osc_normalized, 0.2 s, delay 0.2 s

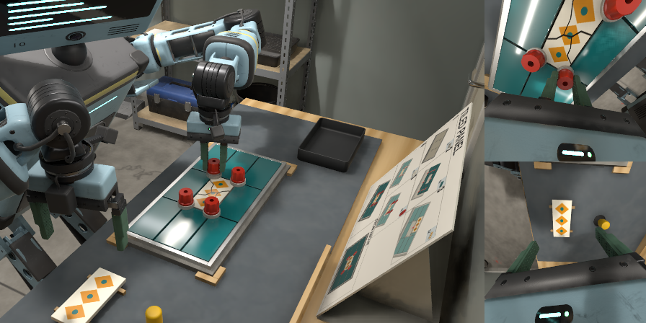R 441 -325 167, 1 0 -100, 96 27 1, 110. L 448 73 63, 0 0 -100, -94 -34 0, 28. Base. Camera 873 -708 666, -34 76 -55, 90 44 4

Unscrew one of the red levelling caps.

[0.000, 0.000, 0.000, 0.000, 0.000, 0.000, -1.00, 0.000, -0.003, 0.001, 0.003, -0.011, 0.712, 1.00, 0.000, 0.000, 0.000]
